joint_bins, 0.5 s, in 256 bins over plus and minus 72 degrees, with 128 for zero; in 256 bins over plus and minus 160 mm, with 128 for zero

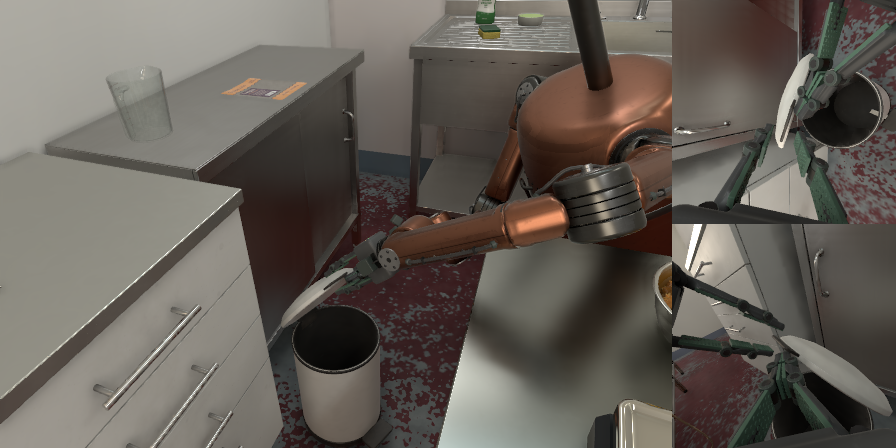R joints 43 0 -39 95 -37 -46 -131, 783 124 551, 91 33 -26, 33 -94 -5, 0. L joints -59 146 63 89 -79 12 -92, 822 159 582, 59 -41 -70, -46 54 -71, 39. Torso joints 35. Camera 854 1012 1316, -3 -83 -56, -100 8 -6

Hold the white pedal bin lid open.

128 128 128 128 128 128 128 0 123 128 135 126 124 131 129 71 127
